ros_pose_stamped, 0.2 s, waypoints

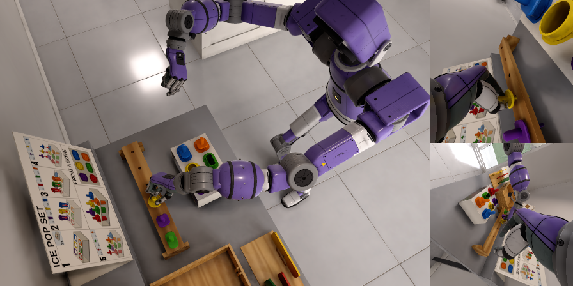R 591 -253 242, 61 1 -79, -1 100 0, 15, tips 15 26 124, 15 68 126, 6 44 74, -10 40 66. L 774 45 116, 61 20 -77, -32 95 0, 2, tips 15 -33 124, 16 -58 125, 7 -44 68, -10 -41 60. Base. Camera 788 426 1234, -23 -38 -90, -89 45 3
right_pose: {position: {x: 0.5910, y: -0.2528, z: 0.2424}, orientation: {x: -0.007, y: 0.946, z: 0.003, w: 0.325}}
right_gripper: {position: 0.0148}
right_thumb: {thumb_x: 0.0148, thumb_y: 0.0261, thumb_z: 0.1240}
right_index: {index_x: 0.0154, index_y: 0.0679, index_z: 0.1255}
right_middle: {middle_x: 0.0064, middle_y: 0.0439, middle_z: 0.0736}
right_ring: {ring_x: -0.0100, ring_y: 0.0400, ring_z: 0.0658}
left_pose: {position: {x: 0.7739, y: 0.0448, z: 0.1160}, orientation: {x: -0.151, y: 0.927, z: 0.055, w: 0.338}}
left_gripper: {position: 0.0023}
left_thumb: {thumb_x: 0.0154, thumb_y: -0.0333, thumb_z: 0.1239}
left_index: {index_x: 0.0159, index_y: -0.0577, index_z: 0.1252}
left_middle: {middle_x: 0.0067, middle_y: -0.0435, middle_z: 0.0680}
left_ring: {ring_x: -0.0098, ring_y: -0.0405, ring_z: 0.0599}
base: {forward: 0.0000, left: 0.0000, turn_left: 0.000}

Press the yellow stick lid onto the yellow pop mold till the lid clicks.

right_pose: {position: {x: 0.5908, y: -0.2527, z: 0.2425}, orientation: {x: -0.007, y: 0.946, z: 0.003, w: 0.325}}
right_gripper: {position: 0.0151}
right_thumb: {thumb_x: 0.0155, thumb_y: 0.0263, thumb_z: 0.1240}
right_index: {index_x: 0.0154, index_y: 0.0676, index_z: 0.1255}
right_middle: {middle_x: 0.0063, middle_y: 0.0441, middle_z: 0.0732}
right_ring: {ring_x: -0.0104, ring_y: 0.0402, ring_z: 0.0655}
left_pose: {position: {x: 0.7701, y: 0.0433, z: 0.1530}, orientation: {x: -0.152, y: 0.927, z: 0.055, w: 0.338}}
left_gripper: {position: 0.0000}
left_thumb: {thumb_x: 0.0159, thumb_y: -0.0450, thumb_z: 0.1204}
left_index: {index_x: 0.0181, index_y: -0.0450, index_z: 0.1204}
left_middle: {middle_x: 0.0067, middle_y: -0.0435, middle_z: 0.0649}
left_ring: {ring_x: -0.0098, ring_y: -0.0415, ring_z: 0.0569}
